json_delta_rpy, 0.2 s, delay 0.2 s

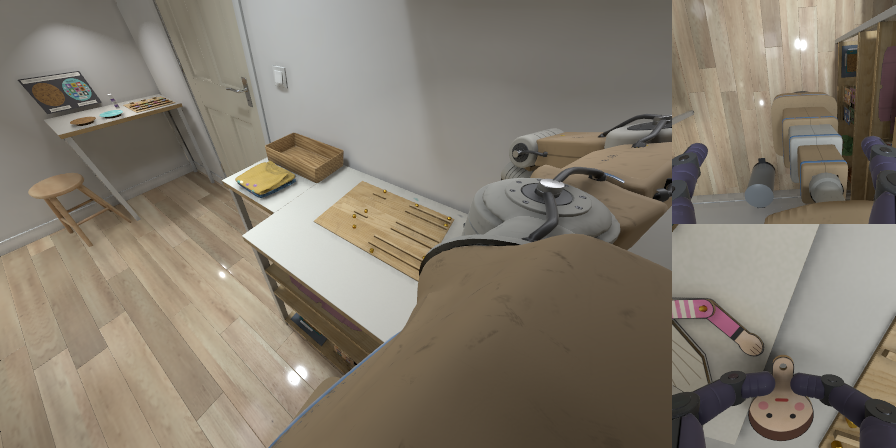R 22 -709 49, 0 1 -100, 93 37 0, 11, tips 0 -15 130, 0 13 131. L 384 142 410, 0 0 -100, 0 -100 0, 126, tips 0 75 146, 0 -74 147. Base. Head -50 45. Camera 70 -66 584, 45 -54 -71, -77 -64 0

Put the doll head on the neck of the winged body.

{"right": {"position": {"x": -28.1, "y": -13.2, "z": 0.0}, "rotation": {"roll": -0.4, "pitch": -0.2, "yaw": -5.5}, "grip": 0.00}}
